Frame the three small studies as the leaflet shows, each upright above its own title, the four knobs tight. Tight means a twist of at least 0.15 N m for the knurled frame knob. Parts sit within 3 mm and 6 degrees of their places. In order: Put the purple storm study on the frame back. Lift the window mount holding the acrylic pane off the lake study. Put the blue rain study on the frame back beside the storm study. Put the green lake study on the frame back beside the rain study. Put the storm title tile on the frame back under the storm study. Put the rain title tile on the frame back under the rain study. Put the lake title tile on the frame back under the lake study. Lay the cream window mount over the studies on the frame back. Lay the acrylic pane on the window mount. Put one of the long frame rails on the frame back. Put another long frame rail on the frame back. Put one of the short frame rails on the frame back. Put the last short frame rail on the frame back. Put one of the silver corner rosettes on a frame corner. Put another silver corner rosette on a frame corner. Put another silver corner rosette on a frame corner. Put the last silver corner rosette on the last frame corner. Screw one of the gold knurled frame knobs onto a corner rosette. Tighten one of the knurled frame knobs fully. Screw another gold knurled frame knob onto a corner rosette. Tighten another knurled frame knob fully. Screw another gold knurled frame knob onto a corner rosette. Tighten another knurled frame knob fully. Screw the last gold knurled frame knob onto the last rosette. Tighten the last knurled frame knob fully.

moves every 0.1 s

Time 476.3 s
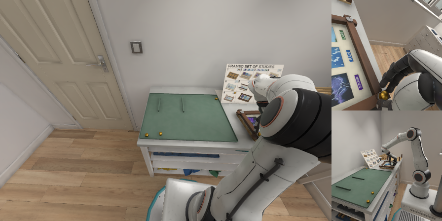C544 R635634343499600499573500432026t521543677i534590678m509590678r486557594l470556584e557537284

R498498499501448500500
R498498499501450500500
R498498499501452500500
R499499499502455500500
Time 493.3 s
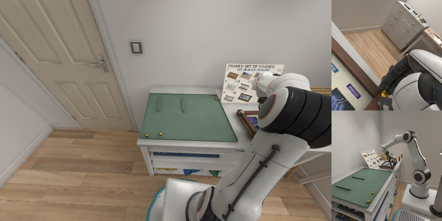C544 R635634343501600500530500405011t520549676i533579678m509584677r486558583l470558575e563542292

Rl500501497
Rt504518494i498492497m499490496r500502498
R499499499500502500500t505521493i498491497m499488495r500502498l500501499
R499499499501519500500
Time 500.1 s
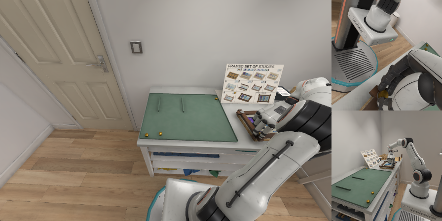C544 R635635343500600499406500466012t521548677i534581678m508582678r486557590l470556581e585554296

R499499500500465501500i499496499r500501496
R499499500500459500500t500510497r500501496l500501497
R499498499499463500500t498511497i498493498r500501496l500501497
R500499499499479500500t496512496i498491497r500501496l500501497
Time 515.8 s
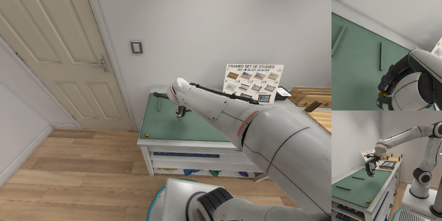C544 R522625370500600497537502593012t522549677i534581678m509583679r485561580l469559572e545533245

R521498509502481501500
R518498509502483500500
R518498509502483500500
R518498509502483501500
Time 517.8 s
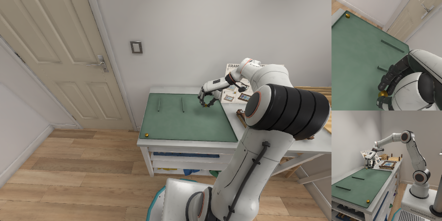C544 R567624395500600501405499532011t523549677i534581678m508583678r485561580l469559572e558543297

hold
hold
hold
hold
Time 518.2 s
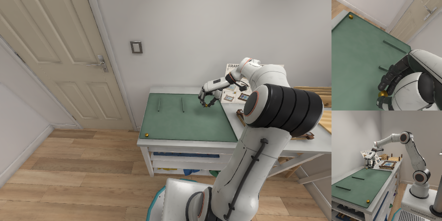C544 R567624395500600500405500530011t523549677i534581678m508583678r485561580l469559572e558544298

hold
hold
R499498498
hold
Rt500514496i498494498m500493497
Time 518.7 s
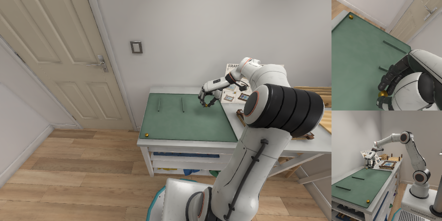C544 R567624395500600500405500530011t523549677i534581678m508583678r485561580l469559572e558543298

hold
hold
B500497500
B501488500
B503476500
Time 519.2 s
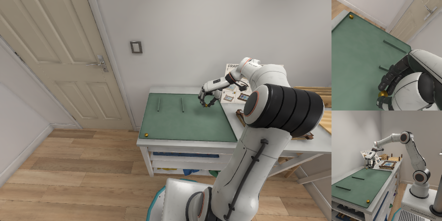C544 R567624395500600500405500530011t523549677i534581678m508583678r485561580l469559572e559543298

B505464500
B506453500
B507445501
R501499499t499513496 B507439501
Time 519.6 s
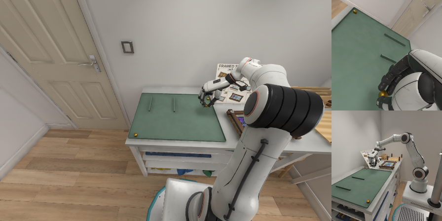C544 R567624395500600500405500530011t523549677i534581678m508583678r485561580l469559572e559543298

B508437500
B508437500
B507440500
B507445501
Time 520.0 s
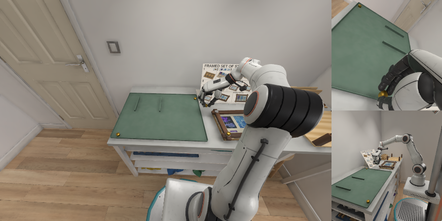C544 R567624395500600500405500530011t522549677i534581678m508583678r485561580l469559572e558544298

B506453501
B505462500
B503473500
B501486500
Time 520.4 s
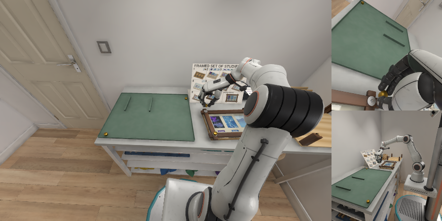C544 R567624395499600500405500530011t522549677i534581678m508583678r485561580l469559572e558544298

hold
hold
hold
hold
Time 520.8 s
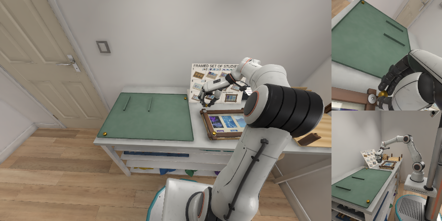C544 R567624395500600500405500530011t522549677i534581678m508583678r485561580l469559572e558543298

R500502498
R500506496
R500511494
R500513493
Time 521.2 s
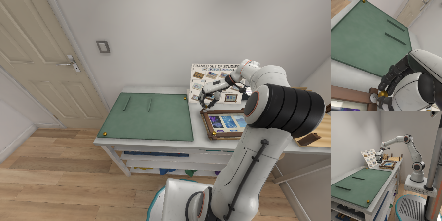C544 R567627393500600500405500530011t522549677i534581678m508583678r485561580l469559572e558543298

R500511494
R500508495
R500504497
hold
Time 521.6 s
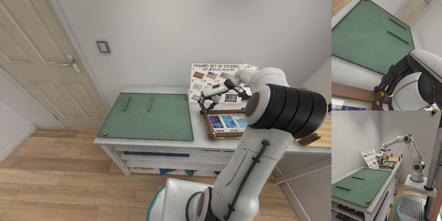C544 R567631392500600500405500530011t522549677i534581678m508583678r485561580l469559572e558543297

hold
R499500498t499515495i499492497m500492496
R499501498t499518495i498491497m500491496
R500501499
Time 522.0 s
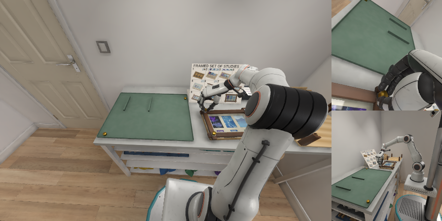C544 R567631392500600500405500530011t521549677i534581678m509583678r485561580l469559572e558543297

R500501499t500518494i498492497
R500502499
R500503499
hold
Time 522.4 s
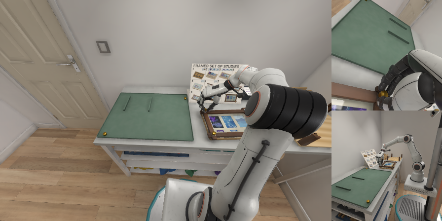C544 R567632392500600500405500530011t521549677i534580678m509583678r485561580l469559572e558543297

hold
R500499499
R500496499
R500496499
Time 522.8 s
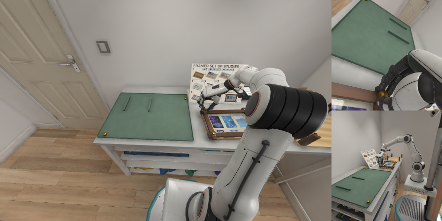C544 R567631392500600500405500530011t521549677i534580678m509583678r485561580l469559572e558543297

hold
hold
hold
R501499498
R502499497
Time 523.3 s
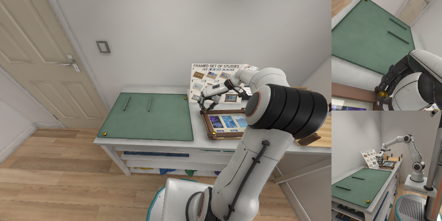C544 R567631391500600500405500530011t521549677i534580678m509583678r485561580l469559572e558543297

hold
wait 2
R500500500
R500501500
R500502499
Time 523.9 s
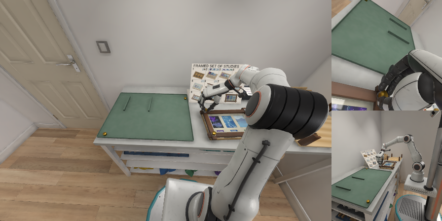C544 R568631391500600500405500530011t521549677i534580678m509583678r485561580l469559572e558543297

R500502499
R500502499
hold
R500502499t502518495i498492497
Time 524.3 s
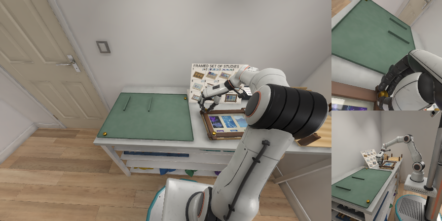C544 R568632391500600500405500530011t521549677i534580678m509583678r485561580l469559572e558543297

hold
hold
R500499499
R500496499
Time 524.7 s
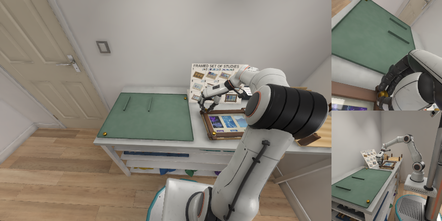C544 R568632391500600500405500530011t522549677i533580678m509582678r485561580l469559572e558543297

R500496499
hold
hold
R498499501
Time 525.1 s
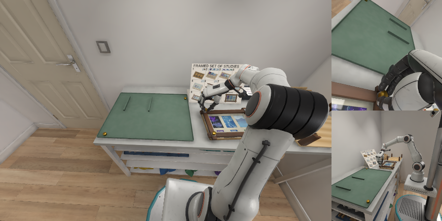C544 R568631391500600500405500530011t522549677i534581678m509583678r485561580l469559572e558543297

R497499502
hold
R499499500
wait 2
R500500499
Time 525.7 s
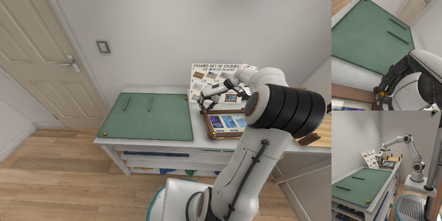C544 R567631392500600500405500530011t522549677i534581678m509583678r485561580l469559572e558543297

R500501498
R500502498
R500502499
R500502499
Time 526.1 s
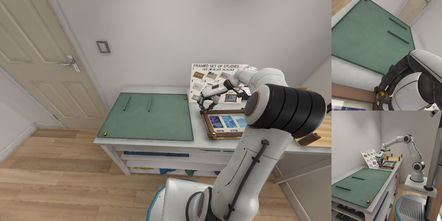C544 R567632392500600500405500530011t522549677i534581678m509583678r485561580l469559572e558543297

R500503499
hold
hold
R501499499
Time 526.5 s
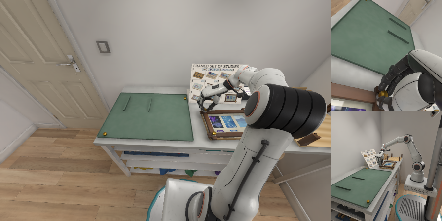C544 R567632392500600500405500530011t522549677i534581678m509583678r485561580l469559572e558543297

R501496499
R500496500
hold
hold
hold
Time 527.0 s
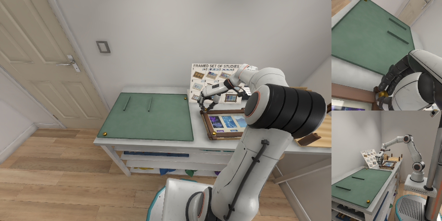C544 R567631392500600500405500530011t522549677i534581678m509583678r485561580l469559572e558543297

R499499496
R499499494
R500498495
hold
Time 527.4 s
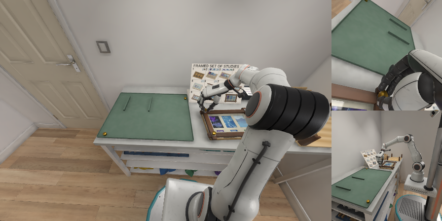C544 R567631391500600500405500530011t522549677i534581678m509583678r485561580l469559572e558542296

R500499499
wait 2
R500499500
R500499501
hold
